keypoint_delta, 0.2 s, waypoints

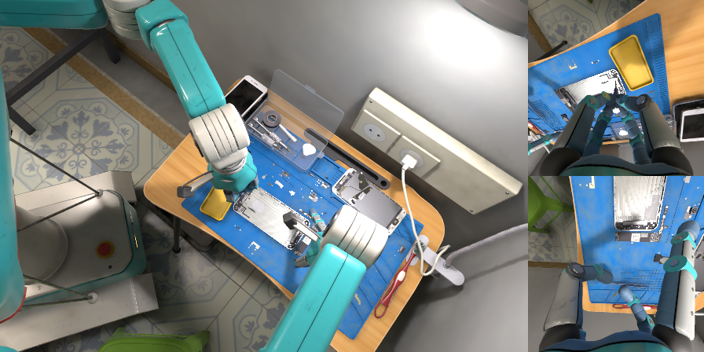R 142 704 105, 0 100 0, 99 0 16, 16, tips 0 -15 111, 93 0 111, 0 14 111, -95 0 110. L -18 691 244, 11 99 -2, -97 11 20, 3, tips 0 8 123, 8 0 123, 0 -8 123, -9 0 123. Base. Camera 785, 4 93 36, 100 -5 0

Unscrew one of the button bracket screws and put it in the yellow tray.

R500500500496500499505500501i503500496m500500500r499500499 L499502501505498489495500511t500489494i483503490m500516490r518503489 B500500500
